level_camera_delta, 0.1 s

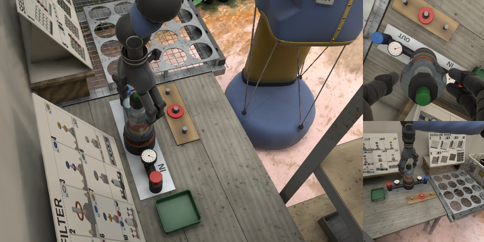R -68 776 579, 0 100 0, 73 0 -69, 90, tips 0 -57 177, 15 56 178, -15 55 179. Base. Camera 981, 6 82 56, 100 -7 0

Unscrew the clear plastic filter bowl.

R501499500500548500501t500500500i500500500m500500500 B500500500
